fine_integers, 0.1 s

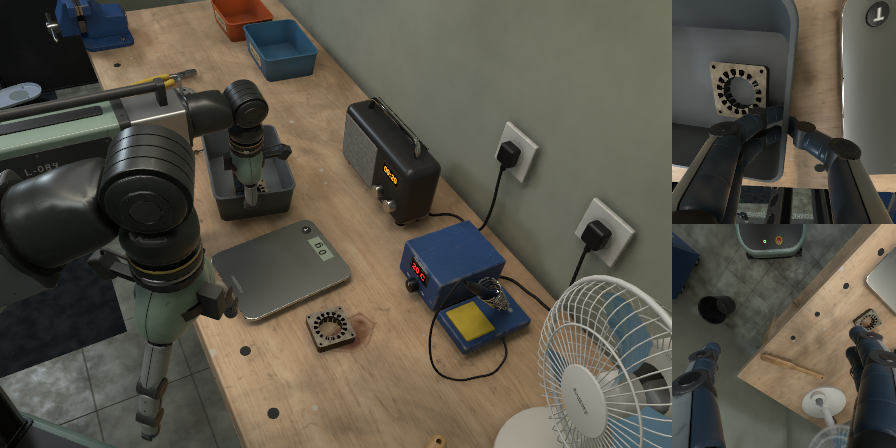R 530 67 308, 0 0 -100, 0 100 0, 126, tips 0 -75 146, 12 74 147, -12 74 147. L 371 544 56, -7 10 -99, 58 -80 -12, 0, tips 0 7 145, 12 -7 146, -12 -7 146. Camera 732 -189 830, -17 68 -71, 95 31 7
53040,6674,30828,11,31399,-2,12610,0,-7487,14559,1152,7361,14675,-1152,7361,14675,37063,54391,5566,-28756,-9311,538,0,0,677,14469,1151,-658,14611,-1152,-702,14621

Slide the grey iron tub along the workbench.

53024,6697,30833,11,31396,15,12610,0,-7487,14559,1151,7360,14675,-1152,7360,14675,34902,51952,5660,-28778,-9354,585,0,0,-2281,12496,1152,1724,13221,-1151,1724,13221
